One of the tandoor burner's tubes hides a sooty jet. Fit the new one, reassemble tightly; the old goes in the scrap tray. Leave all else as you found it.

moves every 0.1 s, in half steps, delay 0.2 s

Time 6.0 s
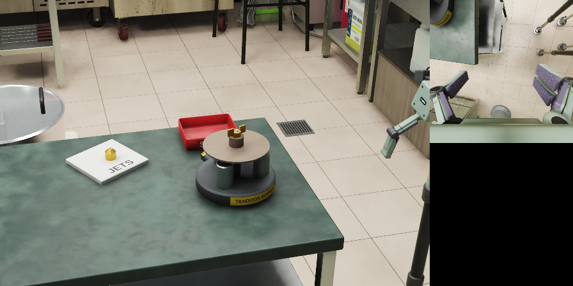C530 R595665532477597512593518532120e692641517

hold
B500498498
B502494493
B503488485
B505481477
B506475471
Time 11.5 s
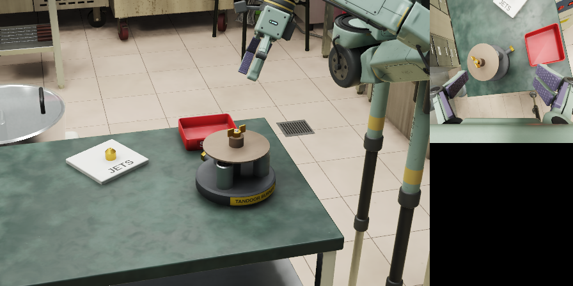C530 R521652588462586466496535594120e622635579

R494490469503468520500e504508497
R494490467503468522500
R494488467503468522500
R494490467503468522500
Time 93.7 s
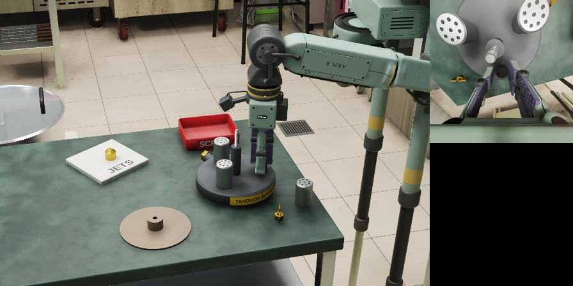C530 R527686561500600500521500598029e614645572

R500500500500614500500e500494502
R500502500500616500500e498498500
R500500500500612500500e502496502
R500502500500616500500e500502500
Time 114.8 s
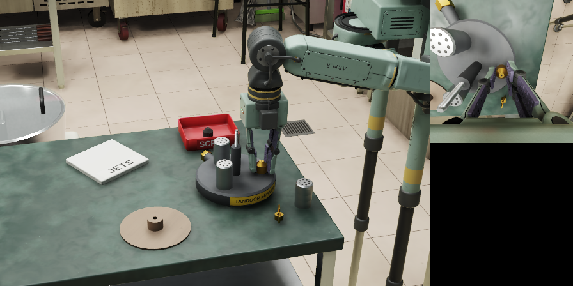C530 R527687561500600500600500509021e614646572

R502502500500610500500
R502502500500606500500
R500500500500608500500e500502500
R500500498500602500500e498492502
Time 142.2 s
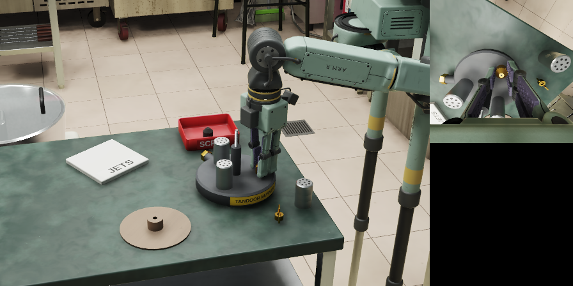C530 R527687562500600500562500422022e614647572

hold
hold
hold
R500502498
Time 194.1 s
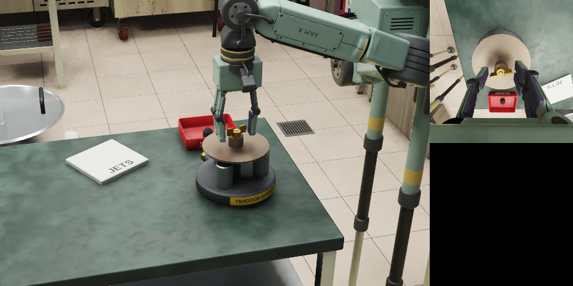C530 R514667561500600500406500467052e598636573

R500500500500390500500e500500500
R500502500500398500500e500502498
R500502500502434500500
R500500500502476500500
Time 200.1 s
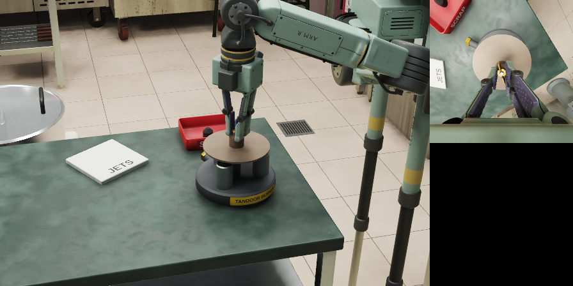C530 R514667561500600500585500447014e597639572

hold
hold
hold
R500506500502508500540
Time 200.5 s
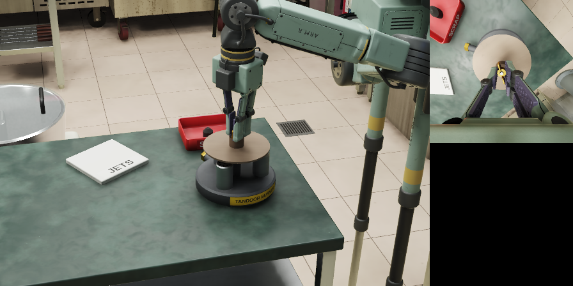C530 R514667561500600500577500436014e598637573

R500500500502506500540
R500500500500504502540
R500500498498502502540
R502500498500502500537
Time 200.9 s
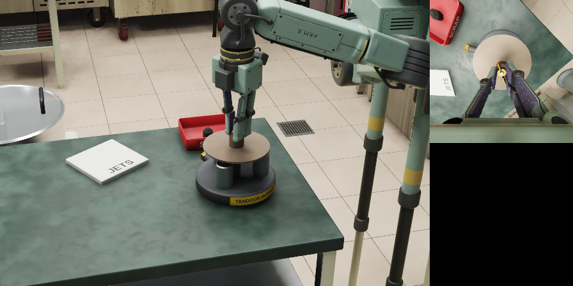C530 R514667561501600501576500434020e597637573

R500500500500502500500
hold
hold
hold
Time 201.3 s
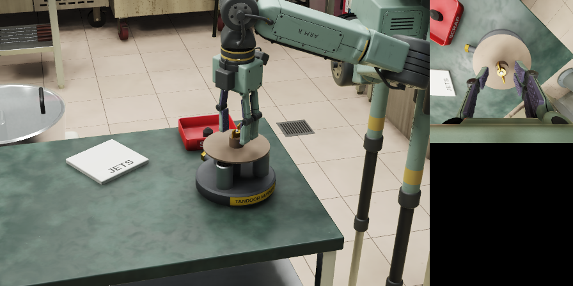C530 R514667561500600500575500434056e598637573

hold
R500480500
R500460500500496500500e488490504
R500450502497478504500e492492503
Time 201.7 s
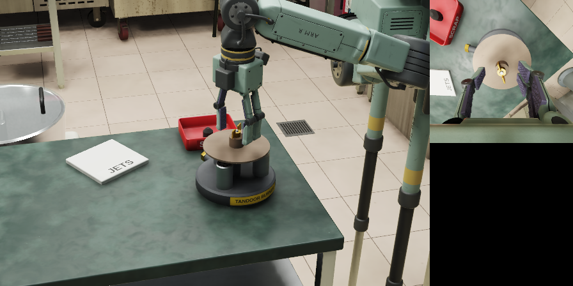C530 R514666561500600500575500434064e598637573

R500454502491456509500e500498500
R502464500488428516500e516500500
R502476500487406522500e529500502
R502486502489396528500e539498505
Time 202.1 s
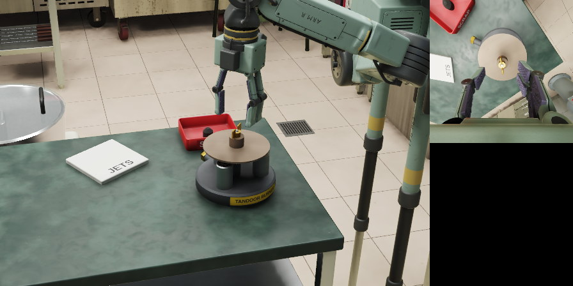C530 R514656561496600495587502451064e597635573

R501486504492394533500e539500505
R500486502495394537500e541498509
R500488502499396540500e537502507
R502486502502398546500e539504507
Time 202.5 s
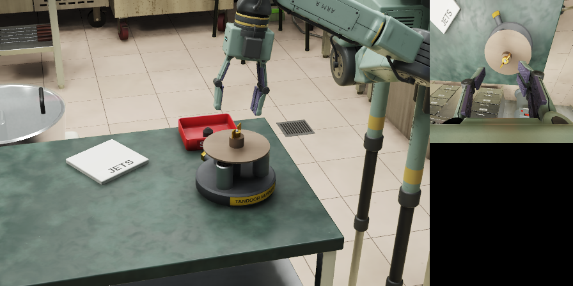C530 R514653561483597480595521522064e604635574

R502486502504400550500e539506507
R502486502509404553500e535510506
R500486502511406557500e535508506
R502484502514408563500e538506509
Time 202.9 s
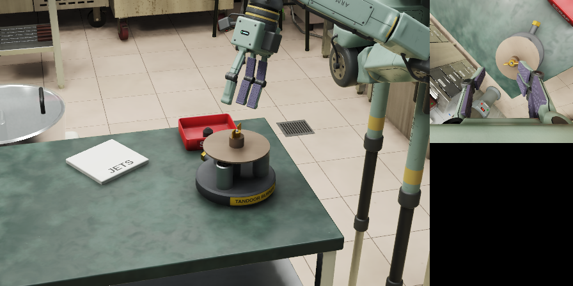C530 R515650562472589465545544577064e612635576

R502486502517410566500
R502486502521414568500
R502486502523422568500
R502488502520432564500
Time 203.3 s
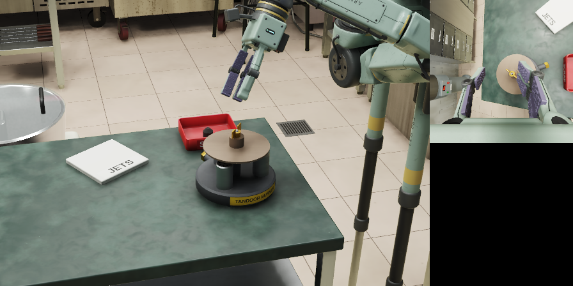C530 R515647562460578452468537587064e619637578

R502490502519444556500
R500494502512468533500
hold
hold
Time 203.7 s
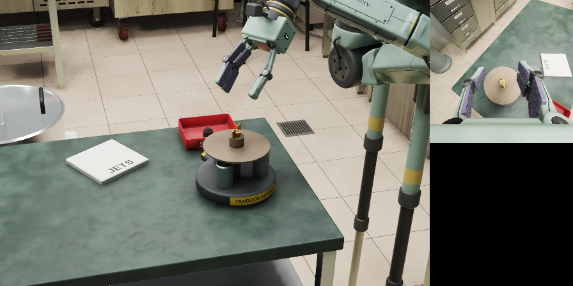C530 R515644563453567443424502565064e625638579

hold
hold
hold
hold
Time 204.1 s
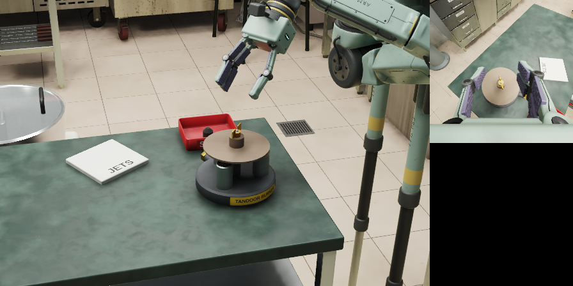C530 R515644563453567442422500563064e625639579

hold
hold
hold
hold
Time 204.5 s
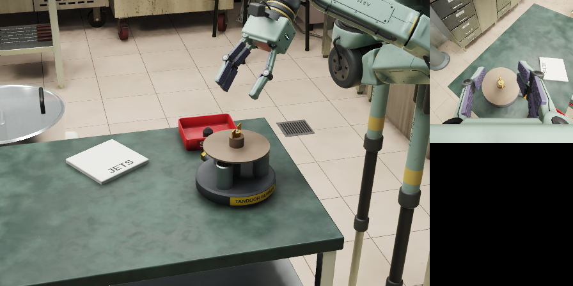C530 R515644563453567442422500563064e625639579

done
